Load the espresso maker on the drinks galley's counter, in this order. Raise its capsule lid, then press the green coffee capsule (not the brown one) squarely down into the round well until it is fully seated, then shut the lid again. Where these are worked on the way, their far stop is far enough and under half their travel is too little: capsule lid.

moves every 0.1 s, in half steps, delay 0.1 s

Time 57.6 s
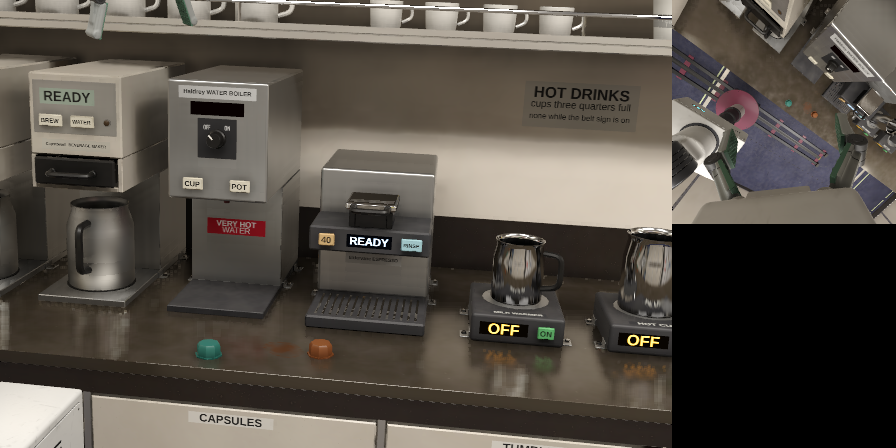C514 R431513568502598519577487563126e360462450

hold
R500506500
R500520500e500518500
R500538500e500536500
R500556500e500552500
R500564500e500558500
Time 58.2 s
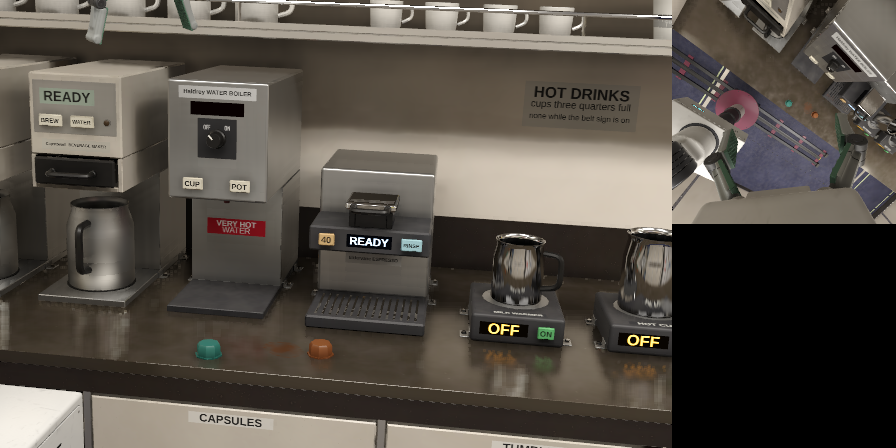C514 R431516568502598519577487563126e360464450

R500566500e500558500
R500556500e500558500
R500538500e500550500
hold
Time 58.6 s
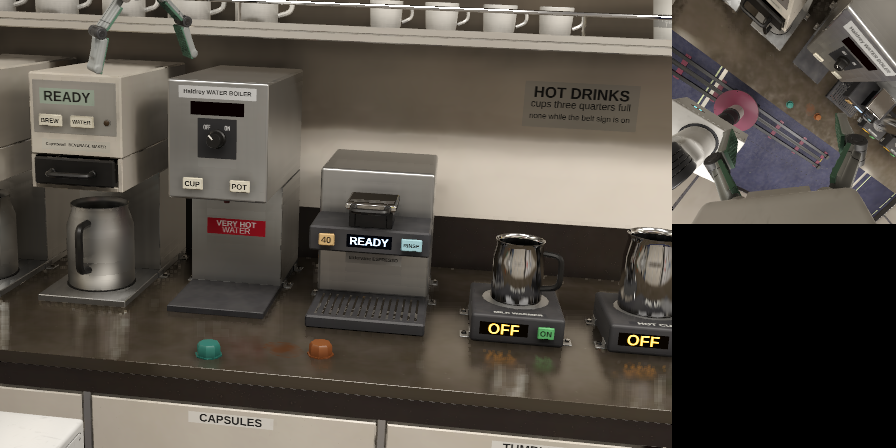C514 R431525568502598519577487563126e360473449

hold
hold
hold
R521504519501500498460
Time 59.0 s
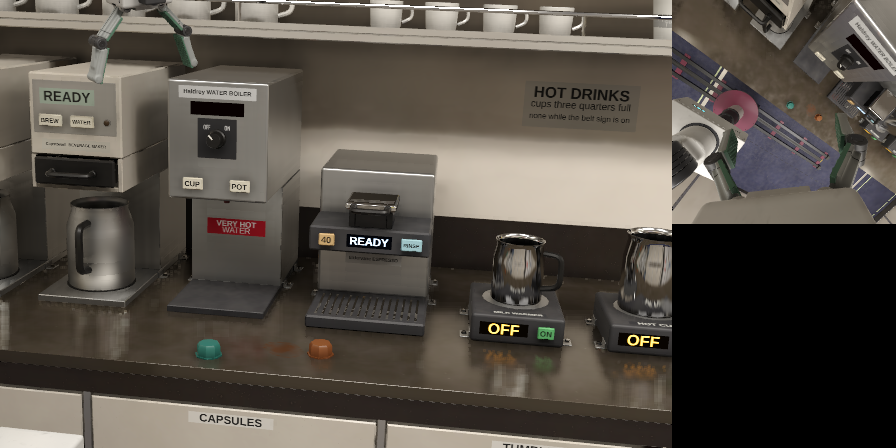C514 R431528568502598519577487563126e360477450

R546508537503498499460
R578518559505496498460
R600526570508492495462
R614536567510490491500
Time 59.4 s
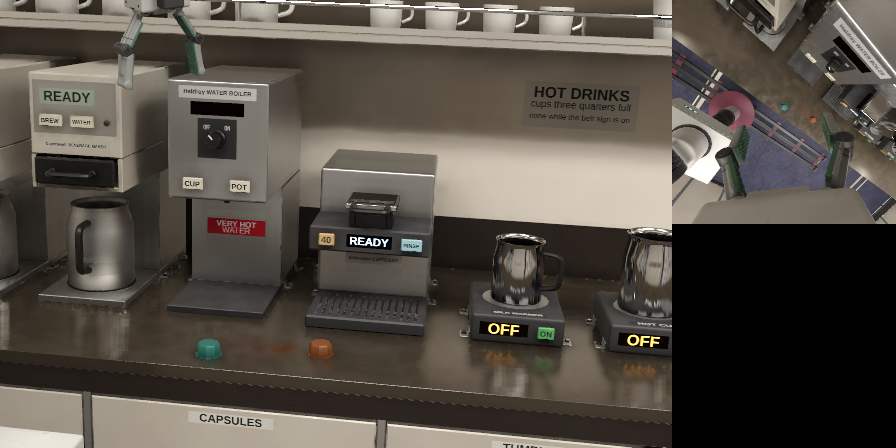C514 R439530574502598520576485564094e363476455

R623546559512488490500
R627558544515486489500
R628566529518484486500
R627572514522480483500
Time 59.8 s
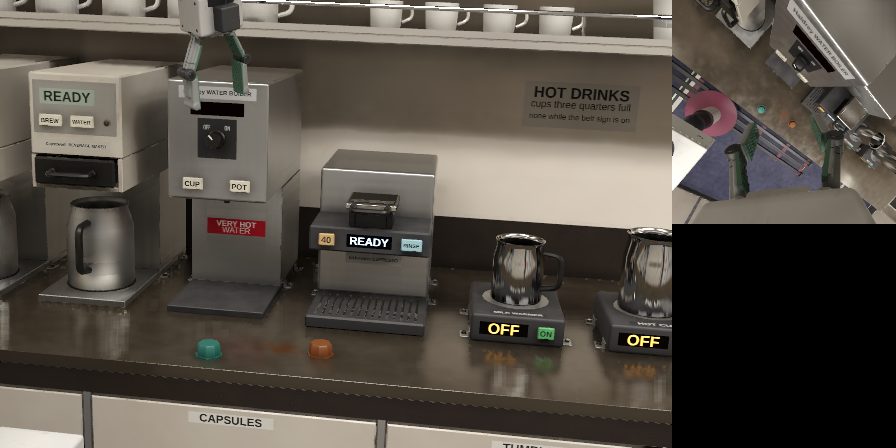C514 R458537582505596527570477567077e371474467

R627574503522478481500
R626576494525476479500
R628574491527474478500
R624570489531472475500
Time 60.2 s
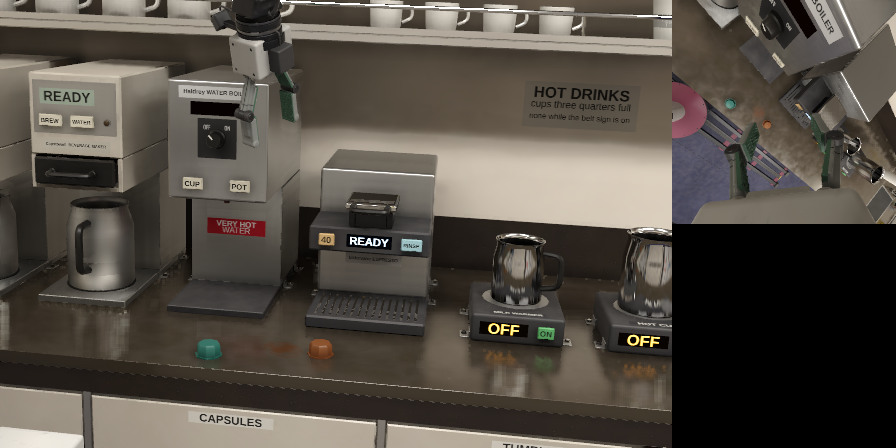C514 R478549583510591540559462572077e376474473

R618564489533470474500
R609558488533470474500
R599550486531470473500
R589544485531470473500
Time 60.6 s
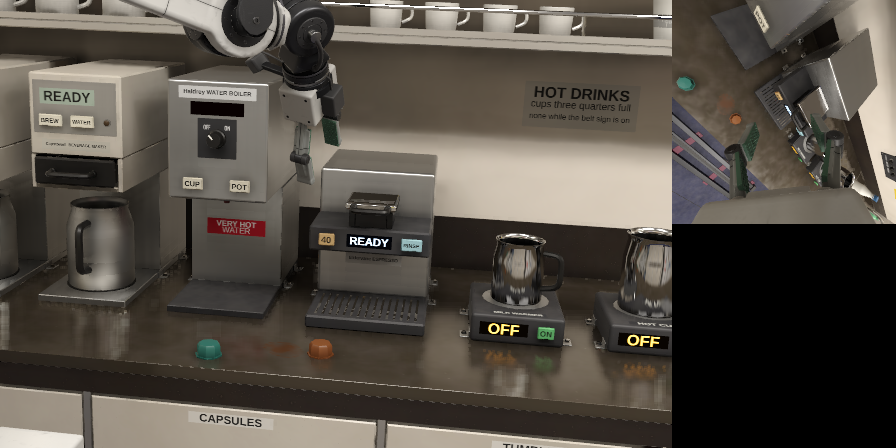C514 R496559581514581557541443571076e384474478

R579538483531470475500
R567532481530472477500
R555526480527474478500
R539520481522480483500
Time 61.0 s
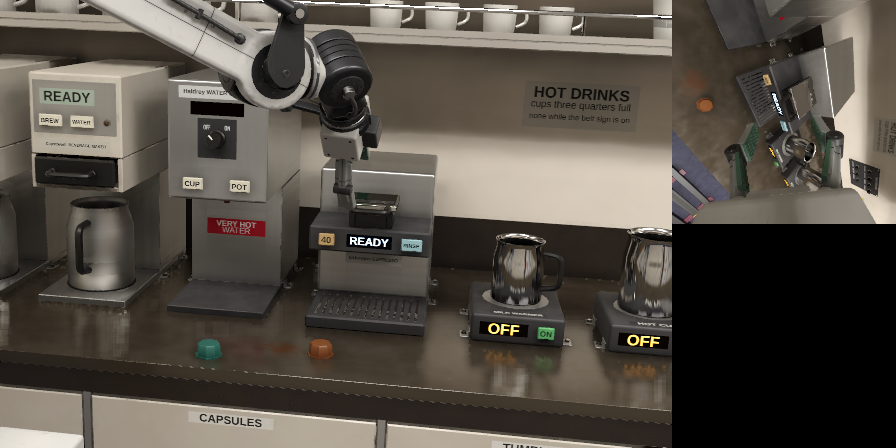C514 R509565578514568572521427565076e394476482

R527512485518484487500
R514508490510490491500
R508504497
hold
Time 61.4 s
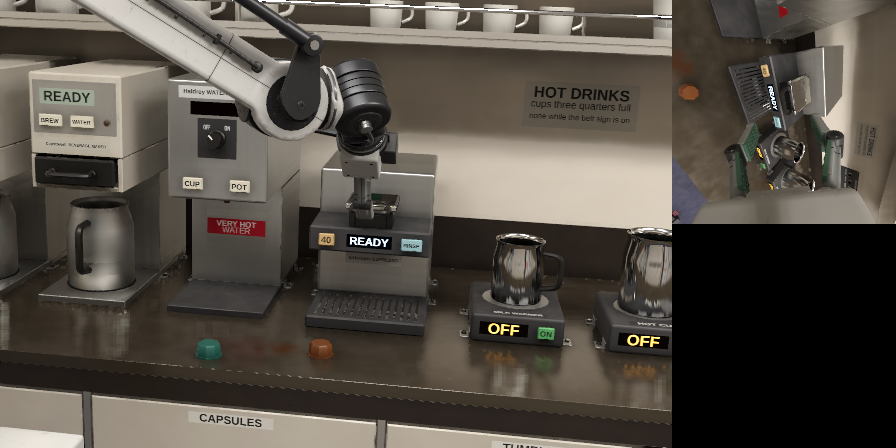C514 R513567576512561578510421560077e400477483

hold
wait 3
R499510513500500500460
R498522527501500503460
R499536547501500503460
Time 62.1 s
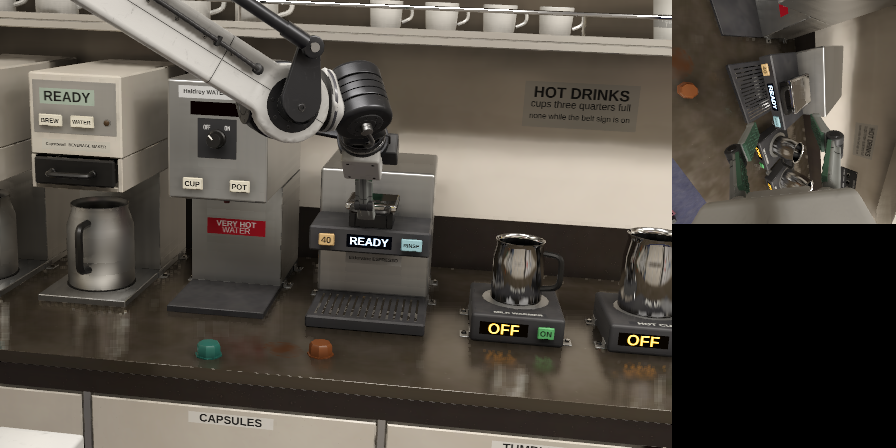C514 R513567576512560579509420560076e401477483

R499546559499500502465
R500550566500498500500
R502552569
R504548562
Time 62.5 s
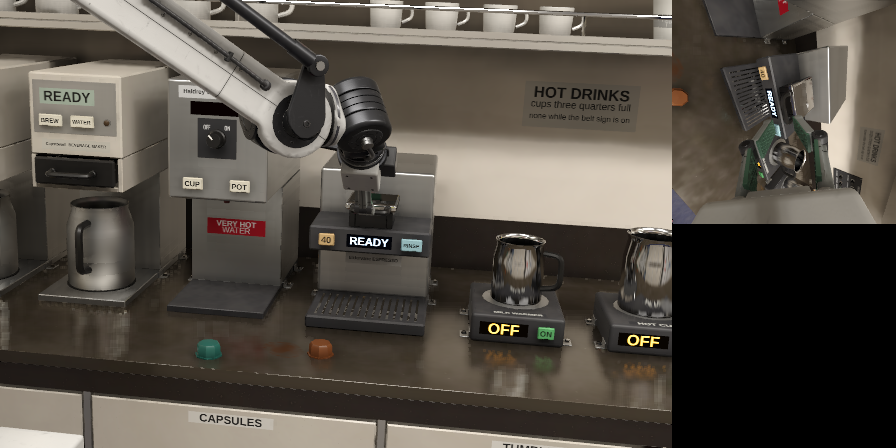C514 R513574584511560579509420560029e406479487

R505542553
R503532542
R503524531
hold
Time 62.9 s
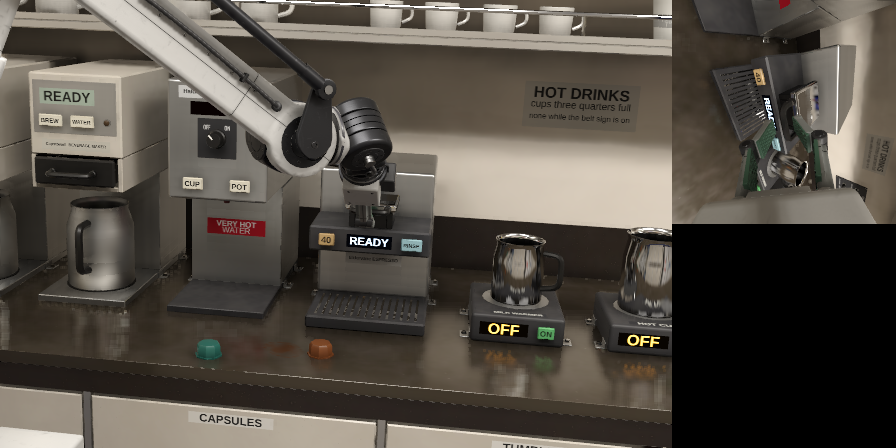C514 R514581593511560579509420559028e412482492

hold
hold
R499500502
hold
hold
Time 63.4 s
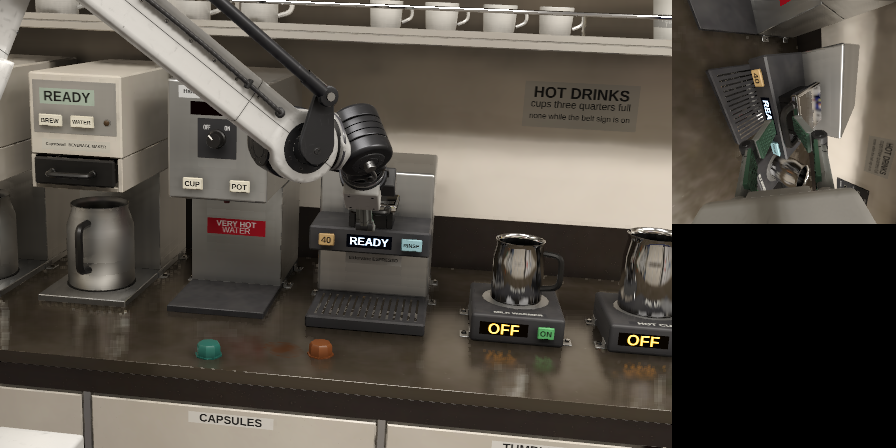C514 R514583595511560579509420559029e414483494

R500494500500502500483
R502486501498502499500
R502474501496502500500
R501464503493500502500
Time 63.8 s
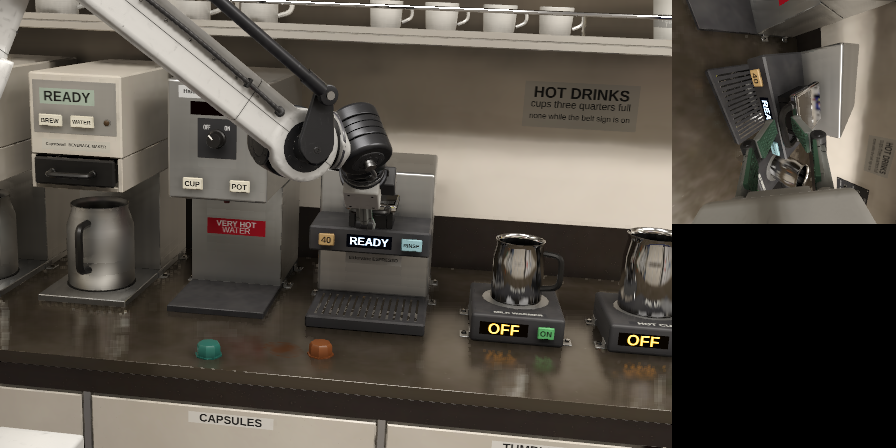C514 R515582595511560579509420559024e413483494

R502448507491500501500
R502426511491500501500
R502410522487500501500
R506418534484500503500
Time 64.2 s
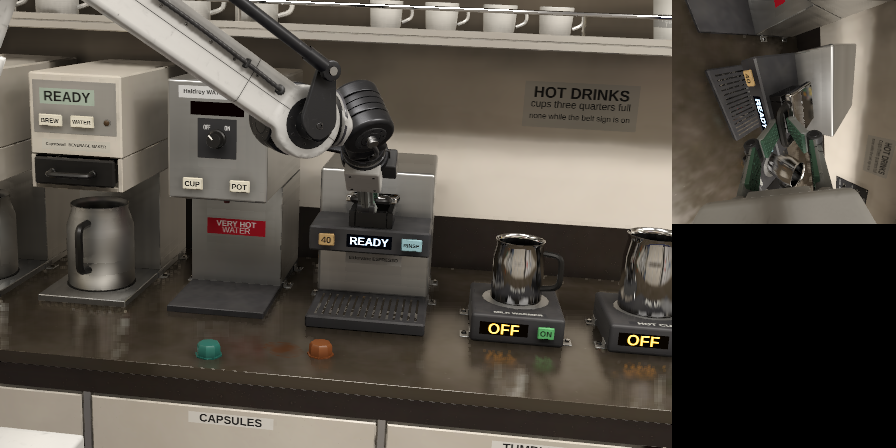C514 R515575596511564576510423563011e410481493

R508416548484500503500
R508418559484500503500
R509426572484500503500
R508436580482500502500
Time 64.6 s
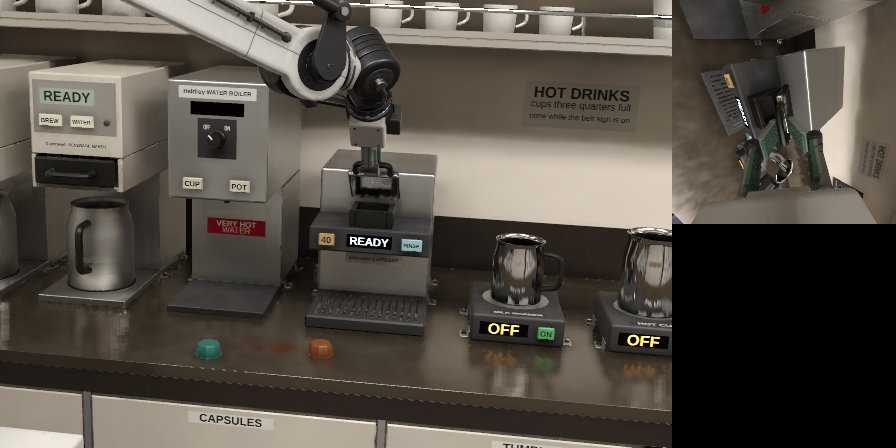C514 R516562602510571570511429570012e408481493

R509450583485500501500
R508464580485500501500
R509476572489500500500
R508484563491500501500
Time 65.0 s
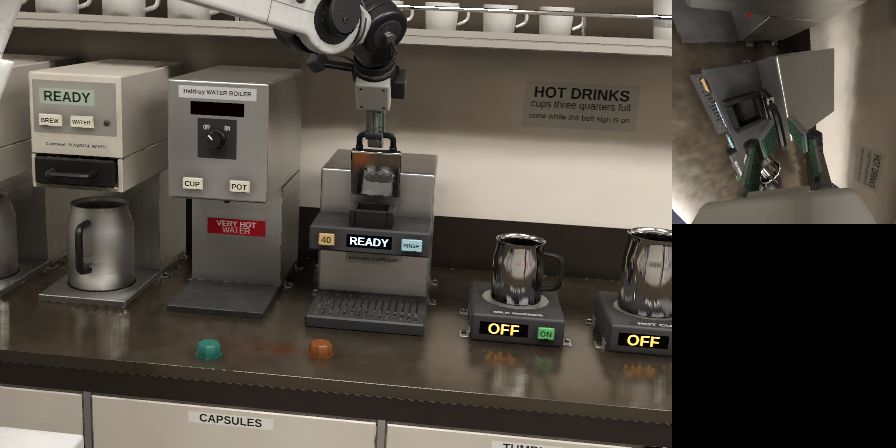C514 R518553615509577563511437576011e412484500

R507492550
R504496534
R502498511
R499496491
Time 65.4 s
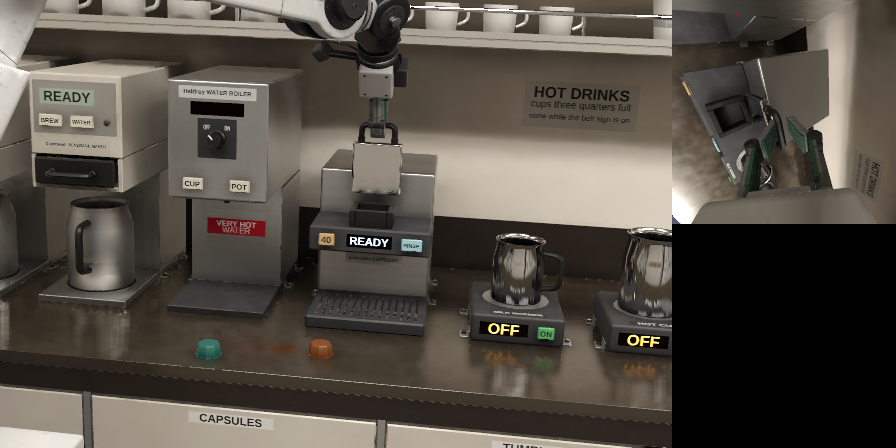C514 R519551624508580559512440579011e416487506

hold
R498496489
hold
hold
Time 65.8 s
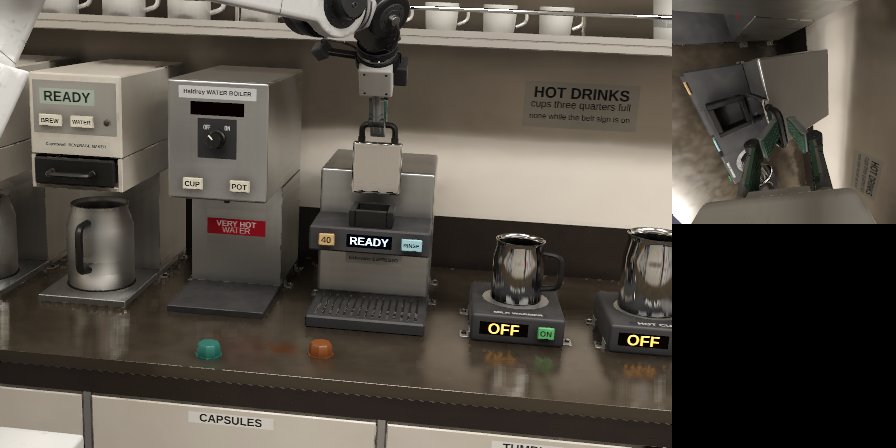C514 R519551622509580560512440579011e415486505

hold
R497484484498500499540
R496470466499498497540
R488458436497490490540
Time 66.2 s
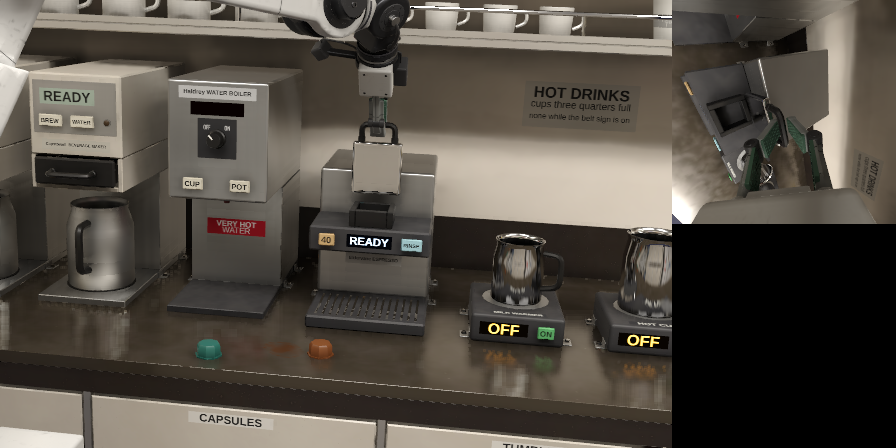C514 R519551622509580560512440579012e415486505

R482460412494482481533
R473478402493474474500
R463500400491470469500
R454526408489468466500
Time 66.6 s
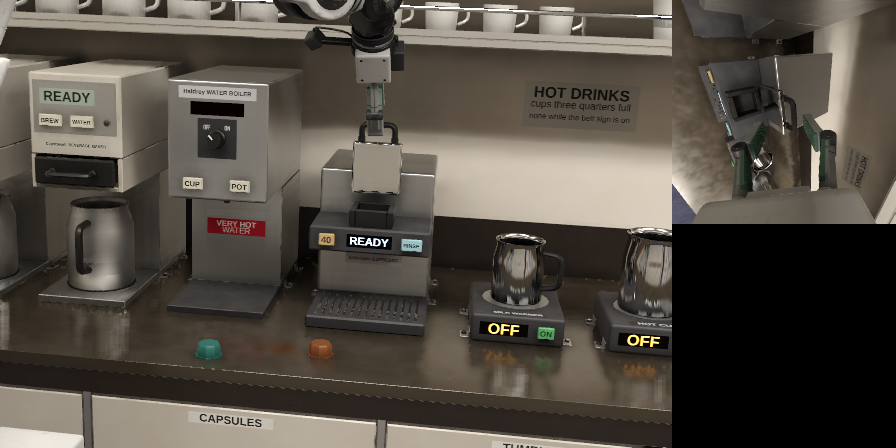C514 R516545611511580558501441581056e408482497

R444548417487466465500
R431564429487466465500
R420578435487464465500
R411588443487466465500
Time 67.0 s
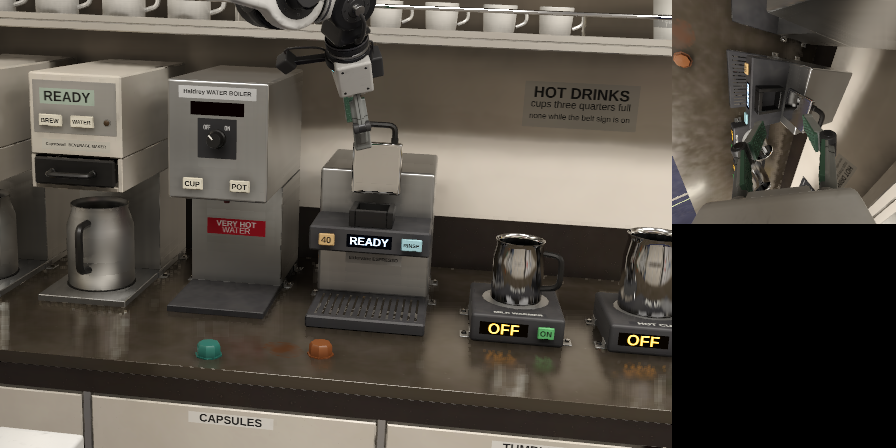C514 R508550597516581556476448582056e397477488

R404594449487466465500
R400596454487466465500
R397596457489468468500
R394594458489468468500
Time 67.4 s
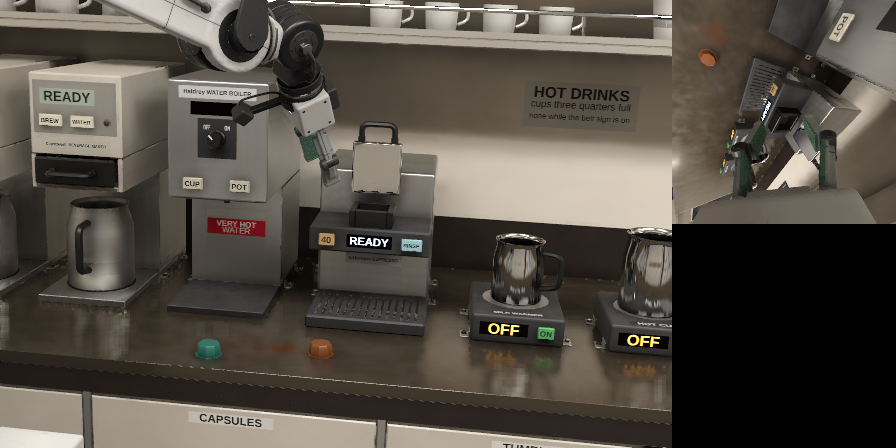C514 R493564589521581554452461578056e385475481

R392594457488468470500
R392592457488468470500
R392592453488470470500
R394592451490470470500
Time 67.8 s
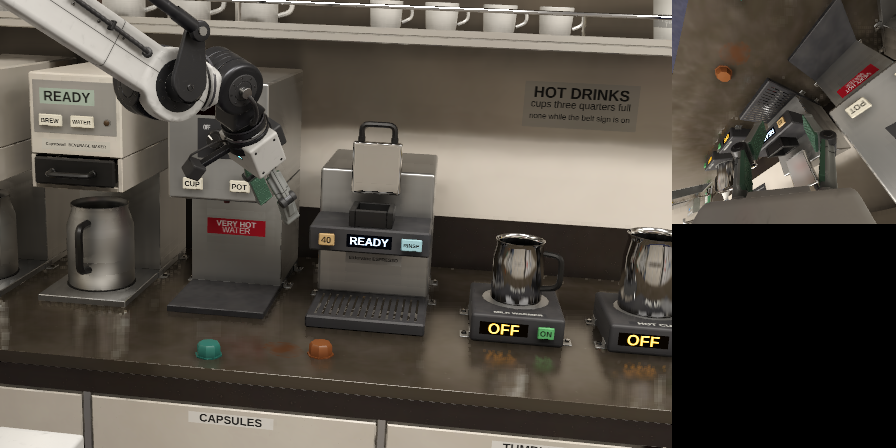C514 R476579582526580553433475570056e377474474

R398594448491472473500
R406598443492474476500
R416600438491478478500
R432598438494482483500
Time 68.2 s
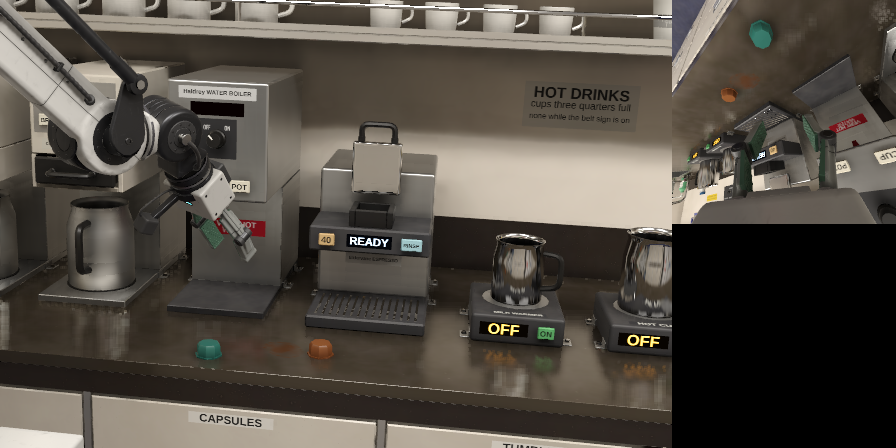C514 R462592576530579554421489561056e372474470

R448594440494486487500
R466580449
R480564458
R489540472
